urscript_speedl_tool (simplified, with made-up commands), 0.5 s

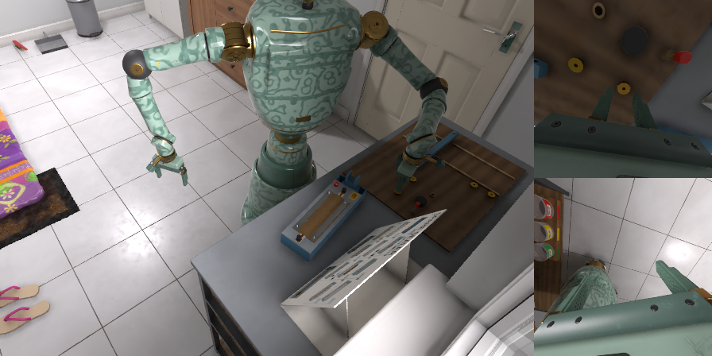R -354 1116 1016, 0 100 0, -94 0 34, 110. L 501 939 854, 0 100 0, -56 0 -83, 35. Base. Camera 1798, 2 73 68, 100 -3 0

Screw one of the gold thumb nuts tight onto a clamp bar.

right: speedl(in_tool([0.000, 0.000, 0.000, 0.00, 0.00, 0.00]), a=5)
right: rq_move(0)
left: speedl(in_tool([0.002, 0.004, 0.062, 0.00, 0.00, 0.00]), a=5)
left: rq_move(173)
set_base([0.000, 0.000, 0.000])
